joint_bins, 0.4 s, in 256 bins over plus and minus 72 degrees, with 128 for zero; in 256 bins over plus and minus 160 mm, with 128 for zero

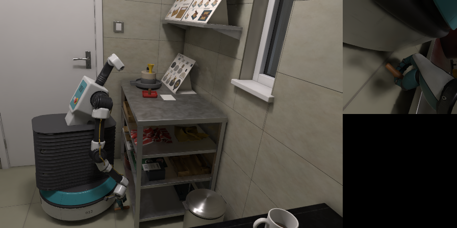R joints 14 12 54 64 -40 -134, 237 -268 44, 19 -21 -96, 13 97 -18, 19, tips 16 32 124, 24 66 126, 6 65 125, -10 42 56, -22 42 51. Torso joints 15. Base. Camera -244 -1648 1390, 49 79 -36, 87 -49 8

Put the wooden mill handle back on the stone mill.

125 129 132 128 127 130 9 128 128 128 128 128 128 128 128 128 128 128 128 128 128 128 128 128 128 128
